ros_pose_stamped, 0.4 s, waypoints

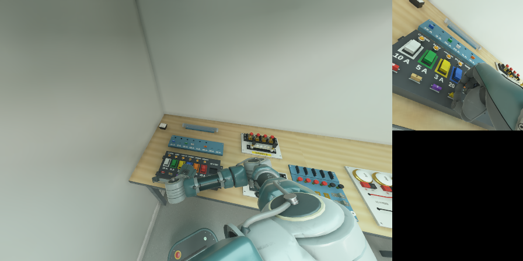R 404 -102 51, 10 -8 -99, 75 -65 13, 0, tips 18 40 107, 19 52 109, 6 43 74, -10 40 66, -22 40 59. Base. Camera 124 -35 750, 60 -27 -75, -41 -91 0
pose: {position: {x: 0.4037, y: -0.1015, z: 0.0514}, orientation: {x: 0.909, y: 0.412, z: 0.028, w: 0.059}}
gripper: {position: 0.0000}
thumb: {thumb_x: 0.0177, thumb_y: 0.0401, thumb_z: 0.1073}
index: {index_x: 0.0190, index_y: 0.0523, index_z: 0.1085}
middle: {middle_x: 0.0061, middle_y: 0.0431, middle_z: 0.0738}
ring: {ring_x: -0.0099, ring_y: 0.0399, ring_z: 0.0660}
little: {little_x: -0.0215, little_y: 0.0395, little_z: 0.0591}
base: {forward: 0.0000, left: 0.0000, turn_left: 0.000}

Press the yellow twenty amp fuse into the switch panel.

pose: {position: {x: 0.4025, y: -0.1007, z: 0.0339}, orientation: {x: 0.909, y: 0.412, z: 0.030, w: 0.055}}
gripper: {position: 0.0006}
thumb: {thumb_x: 0.0178, thumb_y: 0.0419, thumb_z: 0.1052}
index: {index_x: 0.0201, index_y: 0.0481, index_z: 0.1065}
middle: {middle_x: 0.0061, middle_y: 0.0431, middle_z: 0.0696}
ring: {ring_x: -0.0099, ring_y: 0.0399, ring_z: 0.0619}
little: {little_x: -0.0214, little_y: 0.0395, little_z: 0.0560}
base: {forward: 0.0000, left: 0.0001, turn_left: 0.000}
